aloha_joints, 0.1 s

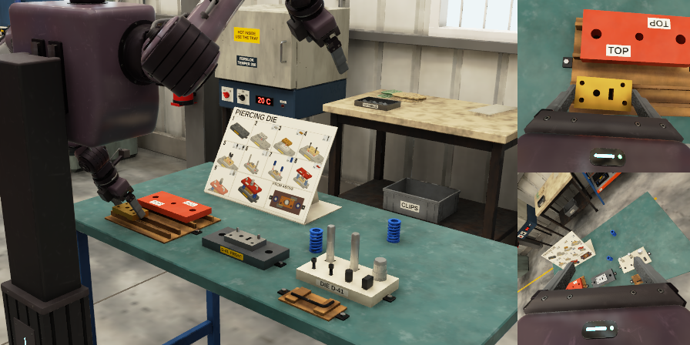R joints 83 133 -35 136 -70 36 -34, 323 -404 557, 69 12 -72, -29 -86 -42, 110. L joints 46 75 -114 117 11 -40 -94, 343 282 39, 51 -3 -86, -6 -100 0, 100. Torso joints 905. Base. Camera -762 -1142 724, 73 61 -31, 64 -76 0
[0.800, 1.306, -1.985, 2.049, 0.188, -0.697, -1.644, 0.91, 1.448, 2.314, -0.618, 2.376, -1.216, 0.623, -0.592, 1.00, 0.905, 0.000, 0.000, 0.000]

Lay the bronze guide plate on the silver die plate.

[0.806, 1.324, -1.979, 2.071, 0.174, -0.703, -1.644, 0.82, 1.451, 2.317, -0.619, 2.377, -1.216, 0.625, -0.594, 1.00, 0.905, 0.000, 0.000, 0.000]
